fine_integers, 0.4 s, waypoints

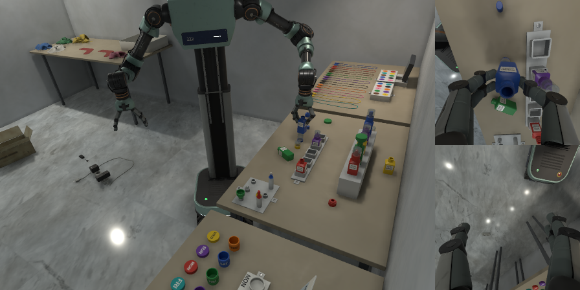R 410 -386 222, 0 0 -100, -21 98 0, 126, tips 0 -75 146, 12 74 147, -12 74 147. L 314 472 127, -1 0 -100, 62 79 -1, 32, tips 0 25 145, 12 -24 146, -12 -25 146. Base. Camera 1658 140 897, -83 -7 -55, -3 100 -9
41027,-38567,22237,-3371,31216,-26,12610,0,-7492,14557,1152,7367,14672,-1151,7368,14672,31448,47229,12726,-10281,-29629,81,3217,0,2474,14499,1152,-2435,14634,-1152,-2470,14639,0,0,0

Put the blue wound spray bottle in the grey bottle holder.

40999,-38600,22228,-3371,31215,-34,12610,0,-7487,14560,1152,7360,14675,-1152,7360,14675,32611,55542,11917,-8330,-30265,31,1721,0,335,13723,1151,-736,14134,-1152,-776,14141,6,7,-1
